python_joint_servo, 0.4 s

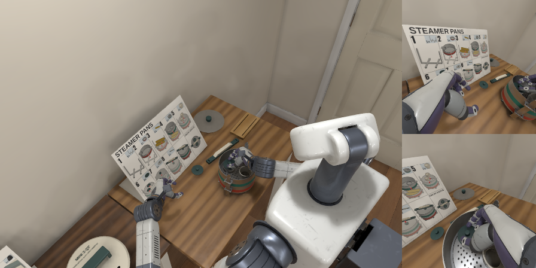R joints -2 30 -36 126 -22 -77 115, 472 -167 113, 53 37 -76, 58 -81 0, 14, tips 16 26 124, 15 65 125, 6 45 69, -10 42 61, -22 40 56. L joints 25 45 -40 104 74 -42 30, 515 99 156, -18 -70 -69, -97 24 1, 25, tips 15 -19 125, 15 -75 126, 6 -43 74, -10 -41 66, -21 -39 60. Torso joints 851. Base. Camera -30 459 1233, 48 -44 -76, -70 -71 -3
right.servo_j([-0.027, 0.529, -0.632, 2.191, -0.379, -1.340, 2.005])
right.gripper.move(0.014)
right.move_thumb(0.016, 0.026, 0.124)
right.move_index(0.015, 0.065, 0.125)
right.move_middle(0.006, 0.045, 0.069)
right.move_ring(-0.010, 0.042, 0.061)
right.move_little(-0.022, 0.040, 0.056)
left.servo_j([0.433, 0.784, -0.700, 1.820, 1.295, -0.734, 0.531])
left.gripper.move(0.025)
left.move_thumb(0.015, -0.019, 0.125)
left.move_index(0.015, -0.075, 0.126)
left.move_middle(0.006, -0.043, 0.074)
left.move_ring(-0.010, -0.041, 0.066)
left.move_little(-0.021, -0.039, 0.060)
torso.move(0.851)
base.move(0.000, 0.000, 0.000)

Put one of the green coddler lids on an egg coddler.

right.servo_j([0.008, 0.539, -0.610, 2.270, -0.325, -1.424, 1.955])
right.gripper.move(0.010)
right.move_thumb(0.015, 0.030, 0.123)
right.move_index(0.015, 0.062, 0.124)
right.move_middle(0.006, 0.044, 0.074)
right.move_ring(-0.010, 0.041, 0.065)
right.move_little(-0.021, 0.039, 0.060)
left.servo_j([0.505, 0.507, -0.788, 1.669, 0.883, -0.760, 0.782])
left.gripper.move(0.018)
left.move_thumb(0.015, -0.024, 0.124)
left.move_index(0.015, -0.067, 0.125)
left.move_ring(-0.010, -0.041, 0.065)
